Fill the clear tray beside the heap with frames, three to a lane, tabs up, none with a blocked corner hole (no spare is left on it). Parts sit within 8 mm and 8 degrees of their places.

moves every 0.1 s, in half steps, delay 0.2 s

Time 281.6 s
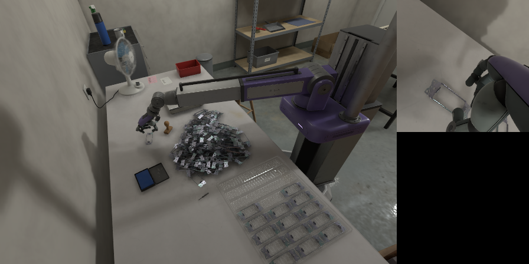C543 R413695465503600502400503491022t516520606i516577605m506536586r491531578l482532569e464642470

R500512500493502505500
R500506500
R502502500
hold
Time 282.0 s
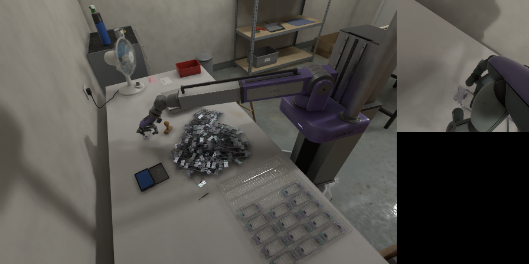C543 R413699464500600497400500492022t516520606i516577605m506536587r491531578l482533570e465646471

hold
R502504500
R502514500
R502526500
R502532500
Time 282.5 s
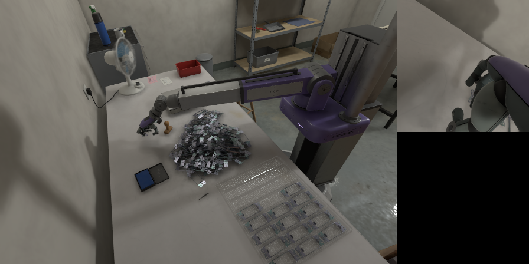C543 R413700464500600497400500492022t516520606i516577605m506536587r491531578l482533570e465648472

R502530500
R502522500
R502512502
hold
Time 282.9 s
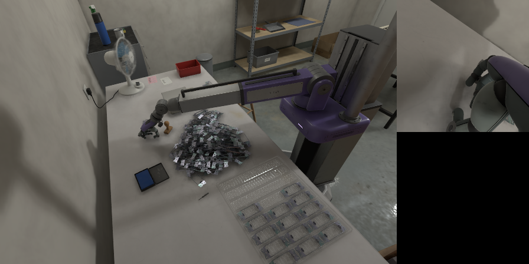C543 R413706464500600497400500492022t516520606i516577605m506536587r491531578l482533570e465653472

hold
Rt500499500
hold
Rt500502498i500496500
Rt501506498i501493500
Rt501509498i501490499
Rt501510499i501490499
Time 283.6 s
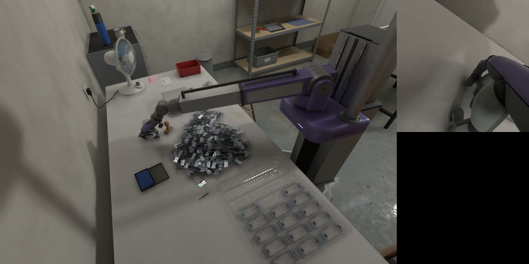C543 R413707465500600497400500492018t516522605i517574606m506536587r491531578l482533570e465653472

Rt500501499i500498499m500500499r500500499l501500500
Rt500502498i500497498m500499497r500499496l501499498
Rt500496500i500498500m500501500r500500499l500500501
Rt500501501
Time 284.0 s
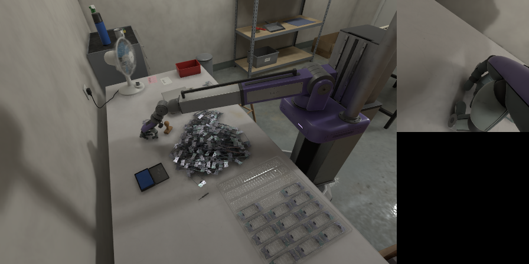C543 R413707465500600497400500492008t517528603i518567604m506536586r491531578l482532569e465653472

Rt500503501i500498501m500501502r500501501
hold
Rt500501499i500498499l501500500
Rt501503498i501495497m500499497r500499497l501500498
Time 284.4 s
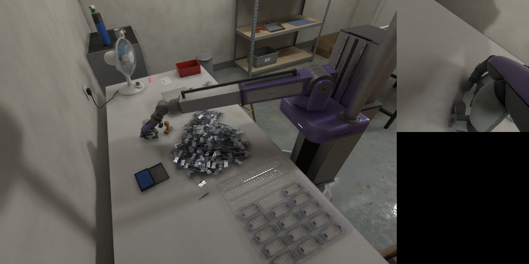C543 R413707465500600497400500492005t517530604i518564605m506536587r491532578l481532570e465653472

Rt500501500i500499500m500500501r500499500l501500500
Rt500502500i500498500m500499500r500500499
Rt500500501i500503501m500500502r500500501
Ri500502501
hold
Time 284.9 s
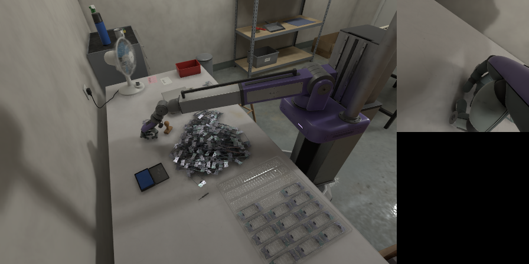C543 R413707465500600497400500492002t518533604i519563605m506536587r491531578l482532570e465653472

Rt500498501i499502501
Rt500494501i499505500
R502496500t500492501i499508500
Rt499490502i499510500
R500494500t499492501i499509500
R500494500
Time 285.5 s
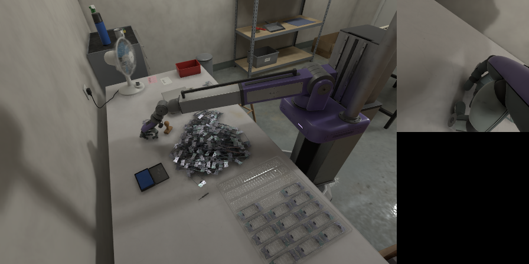C543 R413707465500600497400500492012t518526605i518569605m506536587r491531578l482532570e465653472

R502492500
R502484500
R502472500
R502448500
